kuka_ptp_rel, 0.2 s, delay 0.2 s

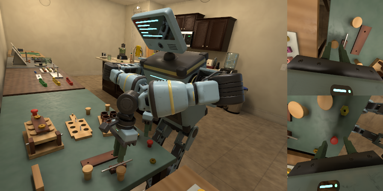R joints 117 -8 -99 99 -88 80 -15, 323 119 82, 0 -1 -100, -85 -53 0, 52. L joints 132 38 -117 91 -81 68 44, 574 233 122, 14 -2 -99, -9 -100 0, 24. Torso joints 435. Base. Camera 831 620 512, -64 -71 -31, -76 64 10

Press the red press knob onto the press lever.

R: PTP_REL {A1 -0.50, A2 -0.68, A3 -0.49, A4 -0.84, A5 -0.37, A6 -0.30, A7 -0.08}
L: PTP_REL {A1 0.01, A2 0.18, A3 -0.01, A4 0.10, A5 -0.02, A6 -0.05, A7 -0.07}
